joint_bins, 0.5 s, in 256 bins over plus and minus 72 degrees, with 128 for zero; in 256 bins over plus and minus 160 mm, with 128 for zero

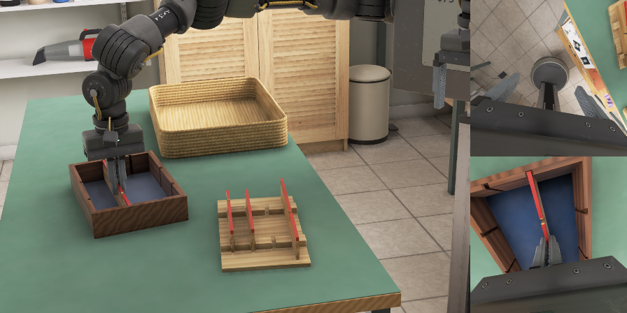R joints 99 35 -130 48 -68 28 -134, 628 -502 886, 0 0 -100, 86 -50 0, 4. L joints 127 18 -96 129 -71 31 -156, 372 106 1087, 0 0 -100, 0 -100 0, 110. Torso joints 706. Base. Camera 1557 596 1511, -71 -60 -37, -63 77 -4

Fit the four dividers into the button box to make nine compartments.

128 128 128 127 128 129 128 55 128 128 128 128 128 128 128 255 128 128 128 128
